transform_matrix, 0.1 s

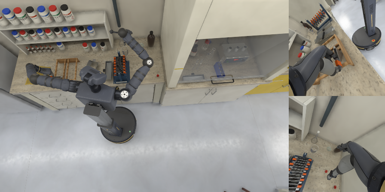R 599 -118 478, 0 0 -100, 100 0 0, 96, tips 15 -12 123, 21 106 124, 4 106 125, -13 107 122, -28 104 102. L 245 676 129, 0 0 -100, -26 97 0, 8, tips 15 -30 124, 16 -62 125, 7 -44 65, -10 -41 58, -21 -40 53. Base. Camera -382 -475 1690, 35 7 -93, 18 -98 -1
right matrix: 0.000 1.000 -0.001 0.599 1.000 0.000 -0.001 -0.118 -0.001 -0.001 -1.000 0.478; gripper: 0.096; thumb: 0.015 -0.012 0.123; index: 0.021 0.106 0.124; middle: 0.004 0.106 0.125; ring: -0.013 0.107 0.122; little: -0.028 0.104 0.102
left matrix: -0.966 -0.258 -0.003 0.245 -0.258 0.966 0.004 0.676 0.002 0.005 -1.000 0.129; gripper: 0.008; thumb: 0.015 -0.030 0.124; index: 0.016 -0.062 0.125; middle: 0.007 -0.044 0.065; ring: -0.010 -0.041 0.058; little: -0.021 -0.040 0.053
base: 0.000 0.000 0.000

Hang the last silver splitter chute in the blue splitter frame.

right matrix: -0.001 1.000 0.000 0.599 1.000 0.001 0.000 -0.119 0.000 0.000 -1.000 0.478
left matrix: -0.966 -0.257 -0.003 0.245 -0.257 0.966 0.002 0.674 0.003 0.002 -1.000 0.168; gripper: 0.000; thumb: 0.015 -0.037 0.122; index: 0.016 -0.055 0.123; middle: 0.007 -0.045 0.065; little: -0.021 -0.041 0.052
